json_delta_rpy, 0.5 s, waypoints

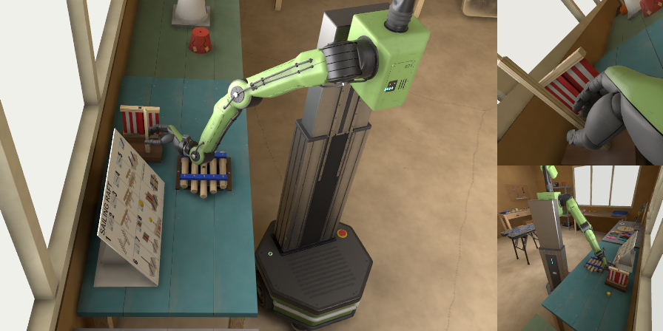R -287 -650 104, -33 -92 -22, -94 34 0, 28, tips 15 25 124, 24 68 125, 6 69 126, -10 41 66. Base. Camera 1131 -944 1482, -62 31 -72, 36 93 8

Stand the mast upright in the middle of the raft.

{"arm": {"position": {"x": -0.6, "y": -1.1, "z": -0.2}, "grip": 0.20, "thumb": {"thumb_x": 0.0, "thumb_y": 5.5, "thumb_z": 0.0}, "index": {"index_x": 0.0, "index_y": -3.5, "index_z": 0.0}, "middle": {"middle_x": 0.0, "middle_y": -5.5, "middle_z": 0.0}, "ring": {"ring_x": 0.0, "ring_y": 0.1, "ring_z": 0.0}}, "base": {"forward": 0.2, "left": 0.0, "turn_left": 0.0}}
